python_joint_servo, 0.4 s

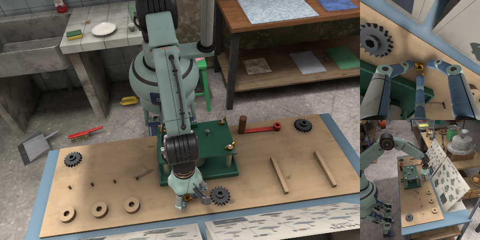R joints -3 44 80 -1 49 92, 575 27 35, 0 0 -100, 1 -100 0, 34, tips 0 -25 147, 22 13 147, -22 13 147. Torso joints 277. Base. Camera 954 20 795, -68 2 -74, 11 99 -8
arm.servo_j([-0.046, 0.762, 1.395, -0.010, 0.851, 1.613])
arm.gripper.move(0.034)
arm.move_thumb(0.000, -0.025, 0.147)
arm.move_index(0.022, 0.013, 0.147)
arm.move_middle(-0.022, 0.013, 0.147)
torso.move(0.277)
base.move(0.000, 0.000, 0.000)

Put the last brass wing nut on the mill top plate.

arm.servo_j([-0.046, 0.781, 1.393, -0.012, 0.835, 1.620])
arm.gripper.move(0.022)
arm.move_thumb(0.000, -0.018, 0.147)
arm.move_index(0.015, 0.009, 0.147)
arm.move_middle(-0.015, 0.009, 0.147)
